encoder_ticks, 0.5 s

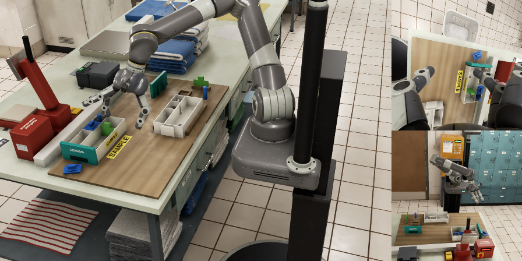R joints 64 51 101 119 -75 67 32, 554 126 1136, 28 26 -92, 95 7 31, 91, tips 0 -64 176, 30 124 157, 0 50 178, -30 124 157. Torso joints 801. Base. Camera -147 1277 1946, 29 -78 -56, -95 -32 -5
2776,2623,3191,3399,1199,2815,2413,91,0,-64,176,30,124,157,0,50,178,-30,124,157,801,0,0,2048

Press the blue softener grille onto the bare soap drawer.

2469,2554,2910,3220,1146,2882,2329,59,0,-46,176,30,125,157,0,35,178,-30,125,157,802,0,0,2048
